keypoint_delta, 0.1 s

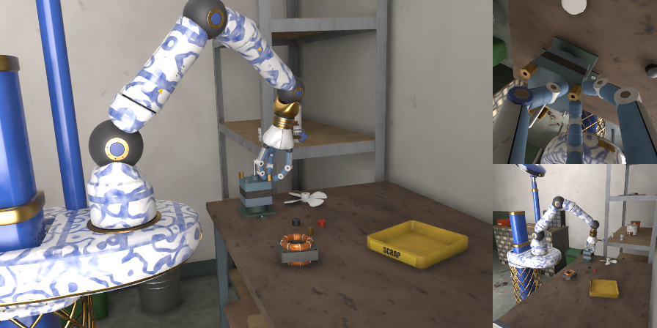R 53 301 1221, -25 96 15, 6 17 -98, 21, tips 0 -18 146, 16 9 146, -16 10 147. Base. Camera 420, -1 21 98, 100 5 0

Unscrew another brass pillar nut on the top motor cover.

R500500500500501496500500505t500502500i498499500m502498500 B500500500
